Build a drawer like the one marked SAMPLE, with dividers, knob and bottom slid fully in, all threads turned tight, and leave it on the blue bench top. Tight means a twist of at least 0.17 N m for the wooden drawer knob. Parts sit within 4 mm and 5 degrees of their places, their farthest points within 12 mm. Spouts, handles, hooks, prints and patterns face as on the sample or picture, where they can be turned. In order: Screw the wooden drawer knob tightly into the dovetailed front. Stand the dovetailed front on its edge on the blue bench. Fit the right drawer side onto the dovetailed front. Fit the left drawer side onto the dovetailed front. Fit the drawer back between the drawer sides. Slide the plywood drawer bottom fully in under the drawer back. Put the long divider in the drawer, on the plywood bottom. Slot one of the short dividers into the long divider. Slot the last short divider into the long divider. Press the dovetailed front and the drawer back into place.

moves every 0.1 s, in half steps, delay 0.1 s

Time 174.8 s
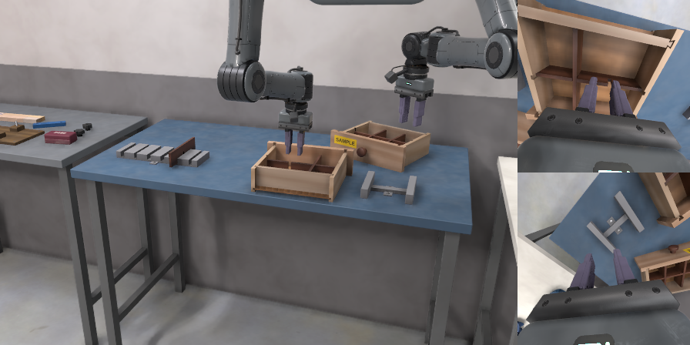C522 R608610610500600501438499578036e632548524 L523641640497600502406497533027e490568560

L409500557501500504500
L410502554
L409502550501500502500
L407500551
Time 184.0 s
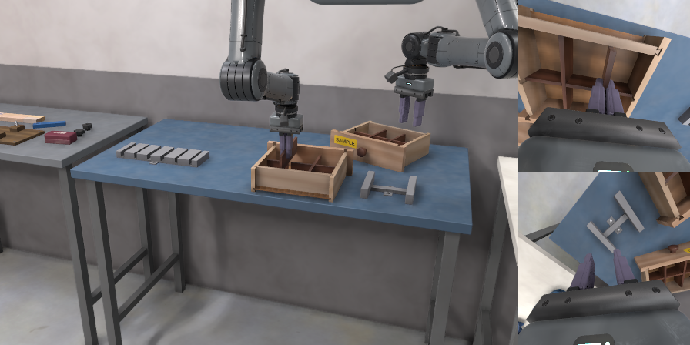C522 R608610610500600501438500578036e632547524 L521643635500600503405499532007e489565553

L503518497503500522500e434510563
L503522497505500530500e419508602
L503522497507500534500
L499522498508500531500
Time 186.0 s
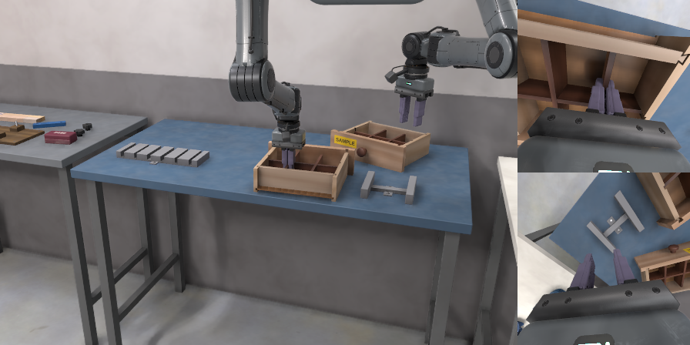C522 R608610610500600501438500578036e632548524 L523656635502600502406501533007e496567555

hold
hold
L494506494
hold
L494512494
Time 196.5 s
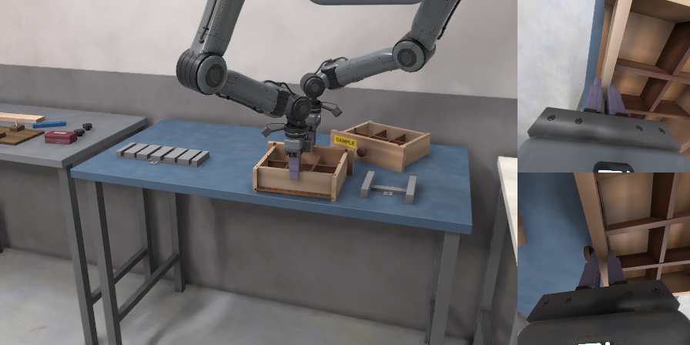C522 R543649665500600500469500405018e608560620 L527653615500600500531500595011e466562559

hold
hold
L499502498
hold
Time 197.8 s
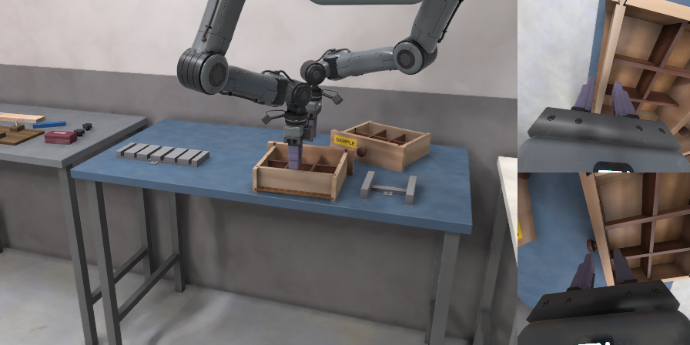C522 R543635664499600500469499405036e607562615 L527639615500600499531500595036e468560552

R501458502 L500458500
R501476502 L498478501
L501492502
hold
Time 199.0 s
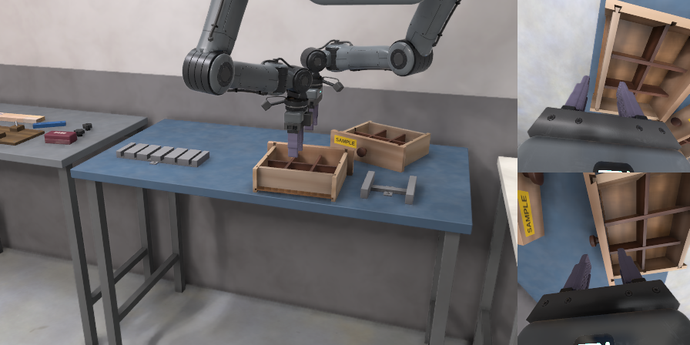C522 R543629665499600499469499405050e603563612 L527633615500600499531501595050e471560548

hold
hold
hold
hold
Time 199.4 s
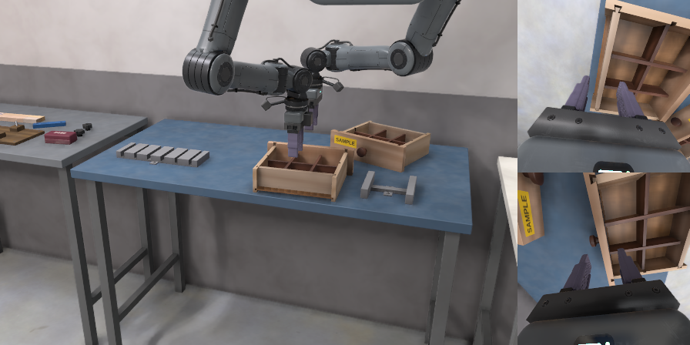C522 R543629665499600499469499405050e603563612 L527633615500600499531501595050e471560548

done
